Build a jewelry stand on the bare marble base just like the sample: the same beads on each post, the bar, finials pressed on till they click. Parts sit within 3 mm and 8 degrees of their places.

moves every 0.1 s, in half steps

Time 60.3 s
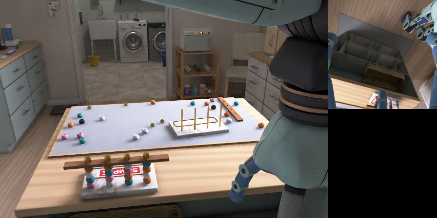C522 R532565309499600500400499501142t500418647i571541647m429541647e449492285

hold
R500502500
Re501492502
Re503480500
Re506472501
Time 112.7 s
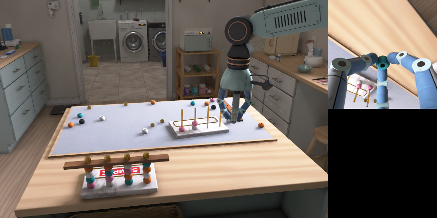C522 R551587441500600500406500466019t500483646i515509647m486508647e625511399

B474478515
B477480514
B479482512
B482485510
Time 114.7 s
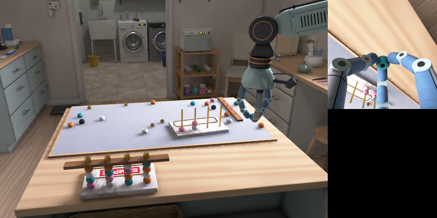C522 R565587443500600500409500459019t500483646i515509647m486508647e643511407

B501487507
B500485508
B500483509
B501481510
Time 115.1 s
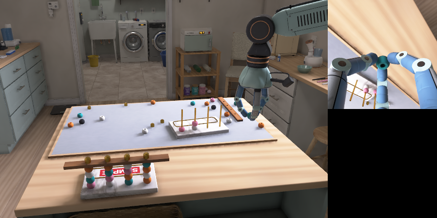C522 R564587446500600500410500456019t500483646i515509647m486508647e643511412

B501479511
B501477512
B502475513
B502473514
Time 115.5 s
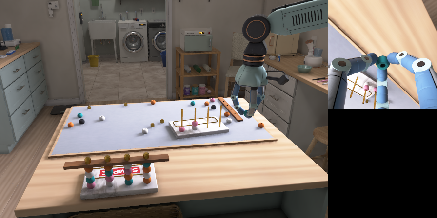C522 R562587451500600500412500453019t500483646i515509647m486508647e642511420

B501472515
B501470517
B502469517
B502467518
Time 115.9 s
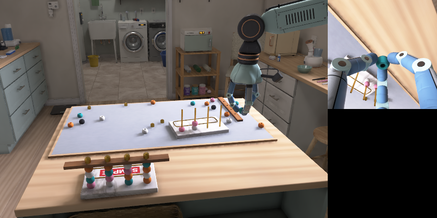C522 R560587456500600500414500449019t500483646i515509647m486508647e641511429

B502466518
B502464519
B502464519
B502463520
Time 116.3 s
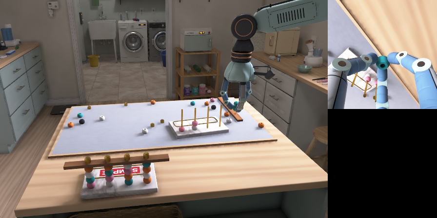C522 R556587463500600500417500444019t500483646i515509647m486508647e639511441

B502462520
B502461521
B503461521
B503461521
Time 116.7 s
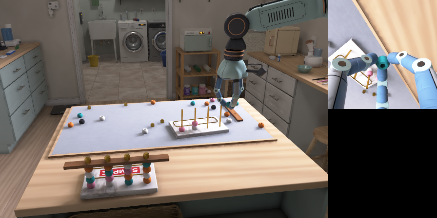C522 R552587470500600500421500439019t500483646i515509647m486508647e636511453

B502461521
B502460521
B502460521
B502460521
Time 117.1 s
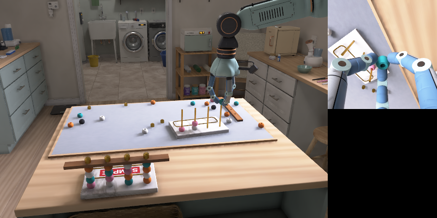C522 R547587477500600500425500434019t500483646i515509647m486508647e632511465

B502461521
B503461521
B503462521
B502461521
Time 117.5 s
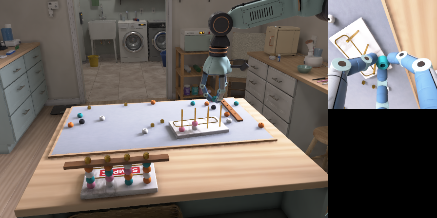C522 R542587483500600500430500429019t500483646i515509647m486508647e627511477

B502462520
B502464519
B502465519
B502466518
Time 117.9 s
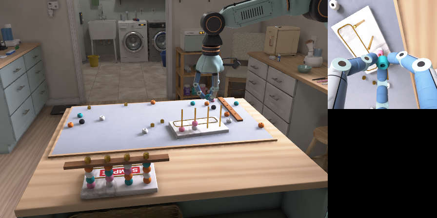C522 R537587489500600500434500425019t500483646i515509647m486508647e623511488

B502467517
B502468517
B501470517
B501472515
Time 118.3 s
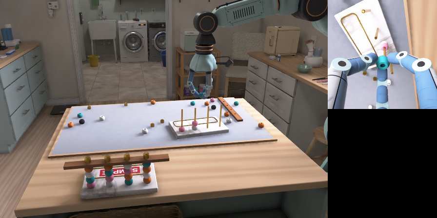C522 R532587494501600500438500421019t500483646i515509647m486508647e618511497

B502473514
B502474513
B501476513
Rt500504499i495496497m507496496 B501479512
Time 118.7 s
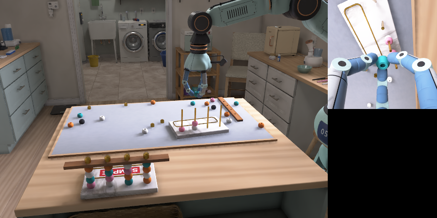C522 R528587497501600500441500419019t500483646i515509647m486508647e613511505

B501480511
B501482510
B500484508
B500486507
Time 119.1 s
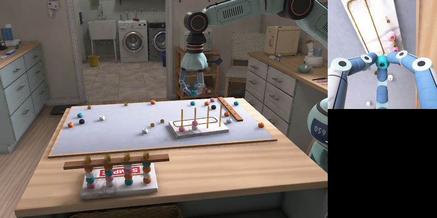C522 R525587500501600500444500417019t500482647i516508646m486508646e610511509

B501489506
B501491505
B500493504
B500495503
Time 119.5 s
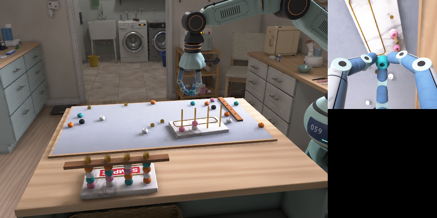C522 R523587501501600500445500416019t500482647i516508646m486508646e608511512

hold
hold
Rt500505497i493498497m505497497
hold
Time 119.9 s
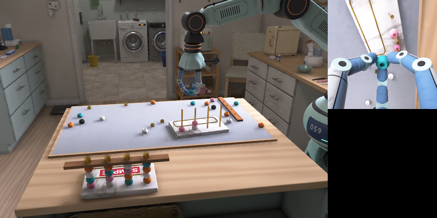C522 R523587501500600500445500416019t500482647i516508646m486508646e608511512

hold
hold
hold
R515504493500506500500
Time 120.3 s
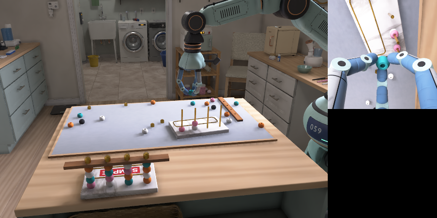C522 R523587501500600500445500416019t500483646i515509646m485508646e608511512

R530508486500514500500
R545510480501520502500
R554512475500524500500
R553512476500522500500
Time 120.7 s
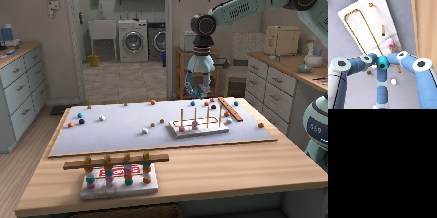C522 R533590497500600500434500425019t500483646i515509646m485508646e615503511

R542510482500518500500t500504499i495496498m507496497
R524506491500510500500
hold
R500500500499500498500
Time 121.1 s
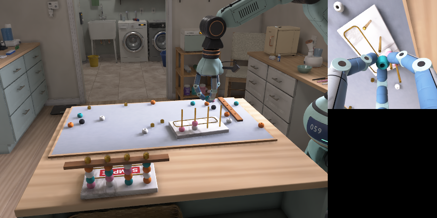C522 R538591494499600500428500431019t500482647i516509647m486508646e619498510

hold
hold
R502512503501500494500
R505522509503500490500
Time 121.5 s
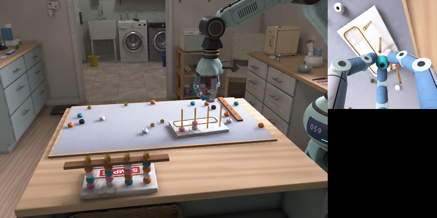C522 R539592495502600500428501431019t500482647i516508647m486508646e618499510

R503522508
R501518502t500505498i494497497m506497498
R502514499
R500512500
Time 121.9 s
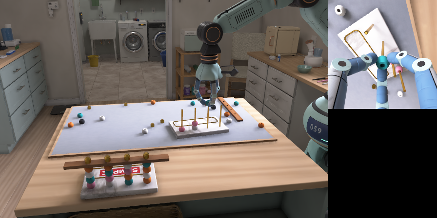C522 R539596496504600501428504431019t500483647i516509646m486508647e616501510

R500512500
R500518500
R500528500
R500538500
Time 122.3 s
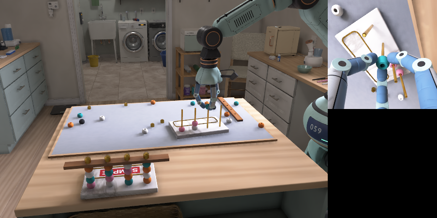C522 R539600496504600501428504431019t500483647i516509646m486508647e615503509

R500544500
R500546500
R500544500
R500544500
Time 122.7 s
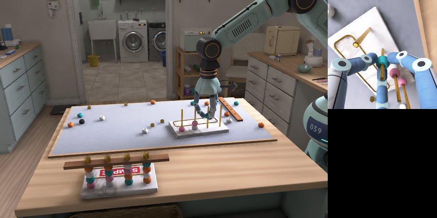C522 R539610496504600501428504431019t500483647i516509646m486508647e612507509

R500544500
R503542500
R503530500
R500516500
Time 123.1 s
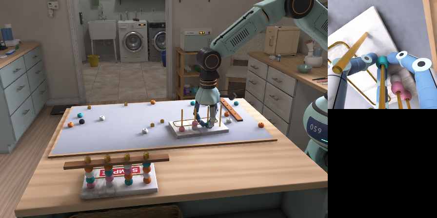C522 R540619496504600501428504431019t500483647i515509646m486508647e610510508

hold
R500502500
hold
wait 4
R501500502
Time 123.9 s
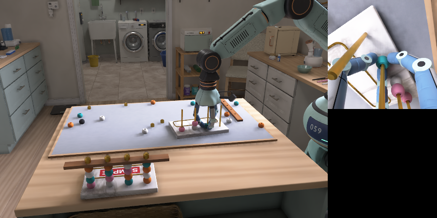C522 R540620496504600501428504431019t500483647i515509646m486508647e609511508

hold
hold
hold
Rt500502499i497499499m503498498
Rt500499500i499500500m500499500
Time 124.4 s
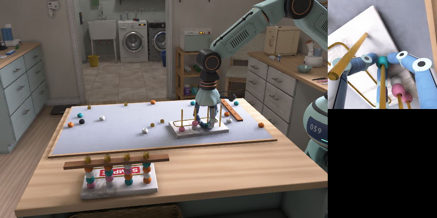C522 R540620496504600501428504431019t500483647i516509647m485508647e609510508

Rt500498500i502501500m498501500
Rt500496500i504502500m497502500
Rt500490500i509505500m490506500
hold
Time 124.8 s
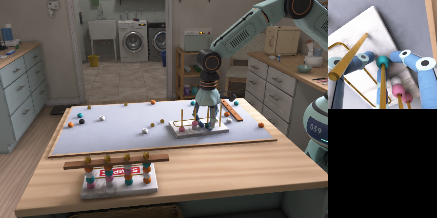C522 R540620496504600501428504431033t500475647i521512647m479512647e609510508

Ri505503500m494504500
Rt500499500
R500484500500500503500
R500458500498500507500
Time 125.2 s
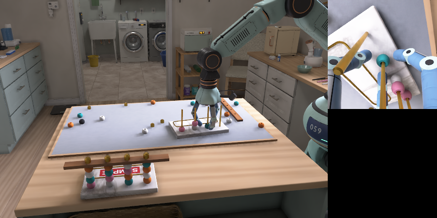C522 R540617496503600501428502431041t500472647i525514647m476514647e610509508

R501430502498500507500
R503410500
R504406505500508500500
R511416514500520500500
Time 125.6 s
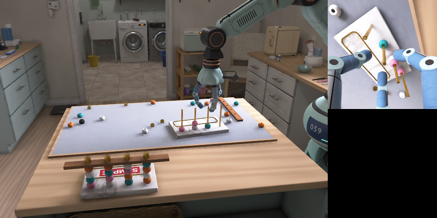C522 R540598497500600500425500434041t500472647i525514647m475514647e617500510

R517438522500530500500
R520462525502534499500
R520478528500538497500
R520488528499538498500
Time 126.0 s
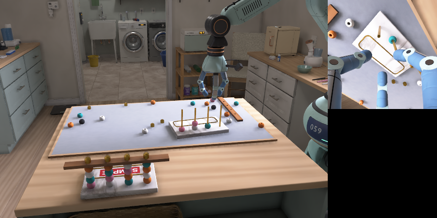C522 R545590502500600500410500456041t500472647i525514647m475514647e623494513

R520490528500536500500
R521492527500536500500
R522494528500538500500
R522498528500538500500
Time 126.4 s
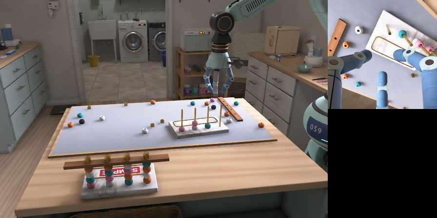C522 R549589509500600500401500484041t500472647i525514647m475514647e627490516

R521498529500536500500
R521500529502536499500
R522500528500538497500
R522500528499538498500
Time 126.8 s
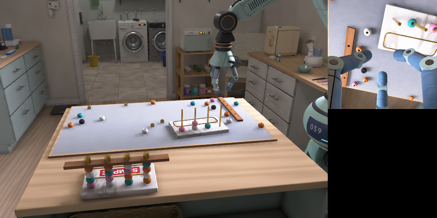C522 R554589515501600500401501512041t500472647i525514647m475514647e631487518

R521502529500536500500
R521506529500536500500
R521508529500538500500
R521510527500538500500
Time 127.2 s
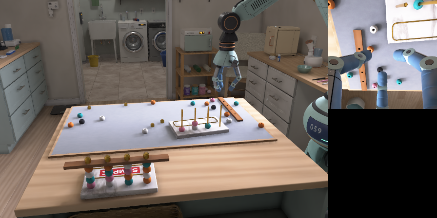C522 R559590521500600500408500539041t500472647i525514647m475514647e634485521

R521514527500536500500
R520520528502536499500
R520528528502536499500
R522538528500536500500
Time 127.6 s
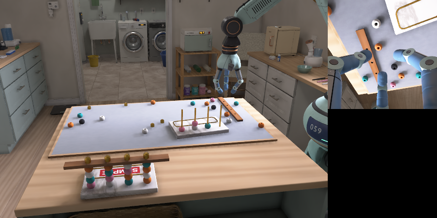C522 R563595527500600500423500563041t500472647i525514647m475514647e635484523

R521554527500534500500
R519572524500530500500
R512578518500522500500
R505566509500512500500
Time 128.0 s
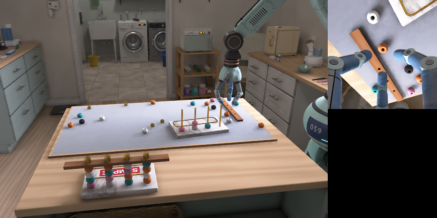C522 R567610532501600500437501577041t500472647i525514647m475514647e630487525

R502546503
hold
R502502499
hold
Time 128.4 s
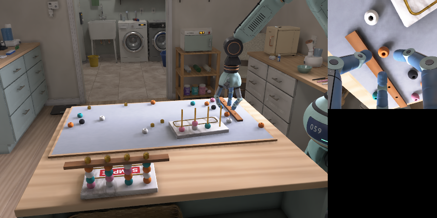C522 R567614532501600500437501578041t500472647i525514647m475514647e627489525

R500500500
R498508501501500502500
R496524501
R497534500
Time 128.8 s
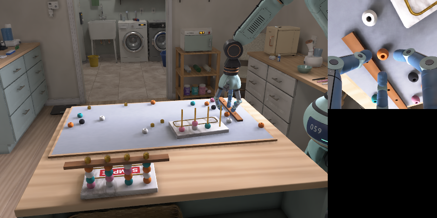C522 R567618532500600500437500578041t500472647i525514647m475514647e626491525

R497536500
R500528500
R500520500
R500512500
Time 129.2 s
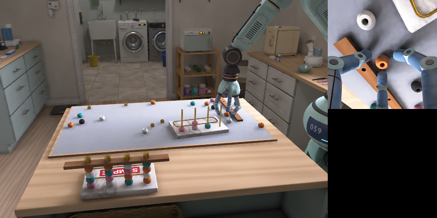C522 R567623532500600500437500578041t500472647i525514647m475514647e622494526

hold
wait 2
Rt500505500i496497500m505497500
hold
Rt500505500i496497500m505497500
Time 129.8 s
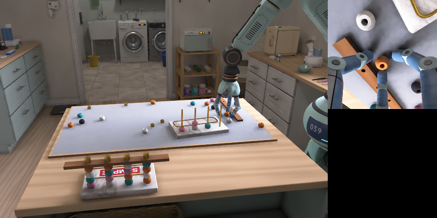C522 R566624532500600500437500578034t500476647i522512647m479512647e622494526

Rt500505500i495498500m505497500
Rt500505500i495498500m505497500
Rt500505500i495498500m505497500
Rt500505500i495497500m505497500
